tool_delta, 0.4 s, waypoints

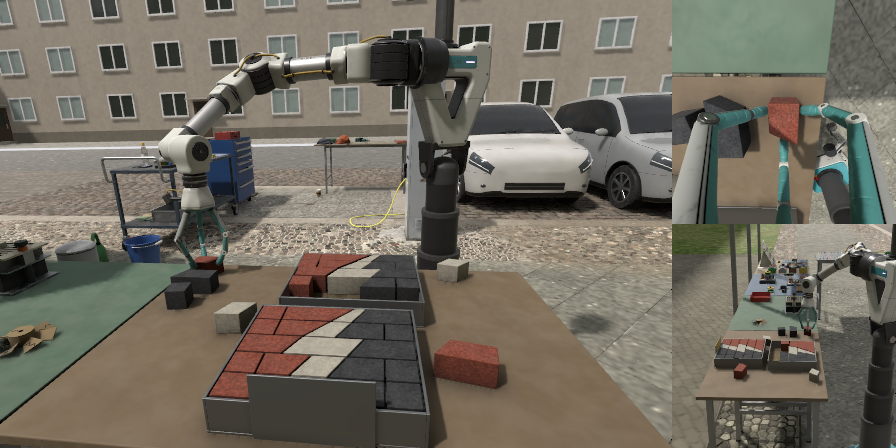R -360 363 914, 0 100 0, 60 0 80, 56, tips 0 -33 200, 30 17 200, -30 17 200. Base. Camera 404, -1 28 96, 100 2 0

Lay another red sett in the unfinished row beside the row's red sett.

R500500501500500500479t500519495i478487494m523488493 B500500500
